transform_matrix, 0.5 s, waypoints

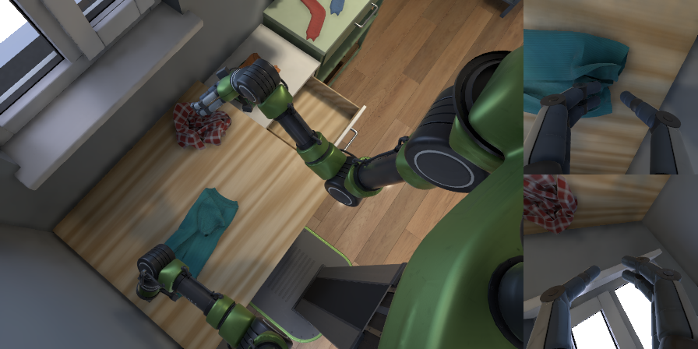R 591 -156 1123, 55 54 -64, -35 84 41, 30, tips 0 -24 146, 12 23 147, -12 23 147. L 413 313 812, 0 0 -100, -9 100 0, 27, tips 0 22 145, 12 -22 146, -12 -22 146. Base. Camera 210 106 1918, 15 -24 -96, -79 -61 3
right matrix: -0.760 -0.348 0.550 0.591 0.001 0.844 0.536 -0.156 -0.650 0.408 -0.641 1.123; gripper: 0.030; thumb: 0.000 -0.024 0.146; index: 0.012 0.023 0.147; middle: -0.012 0.023 0.147
left matrix: -0.996 -0.086 0.000 0.413 -0.086 0.996 0.002 0.313 0.000 0.002 -1.000 0.812; gripper: 0.027; thumb: 0.000 0.022 0.145; index: 0.012 -0.022 0.146; middle: -0.012 -0.022 0.146
base: 0.000 0.000 0.000

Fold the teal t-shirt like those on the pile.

right matrix: -0.760 -0.347 0.549 0.591 0.002 0.844 0.536 -0.156 -0.650 0.409 -0.641 1.123; index: 0.012 0.024 0.146
left matrix: -0.996 -0.086 -0.001 0.414 -0.086 0.996 0.004 0.305 0.001 0.004 -1.000 0.783; gripper: 0.028; thumb: 0.000 0.023 0.145; index: 0.012 -0.022 0.147; middle: -0.012 -0.023 0.146
